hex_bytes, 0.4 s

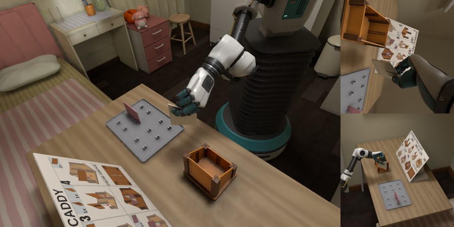R -23 399 408, -82 58 2, -4 -1 -100, 1, tips 16 38 124, 24 54 126, 6 54 125, -10 41 62, -21 40 56. Base. Camera 601, -8 71 70, 99 11 0

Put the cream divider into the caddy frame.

877A1E6B252B80C5FFFFF800800800800800800800800800800800800800800800800800800
